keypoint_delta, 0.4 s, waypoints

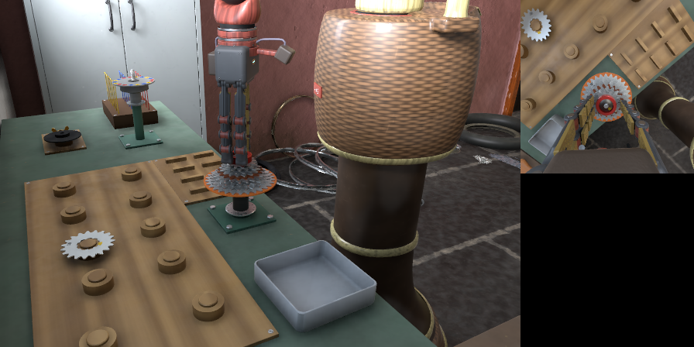R -36 287 751, 0 100 0, 24 0 97, 54. Camera 421, 0 41 91, 100 0 0

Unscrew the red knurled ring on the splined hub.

R500500500448500547551501455
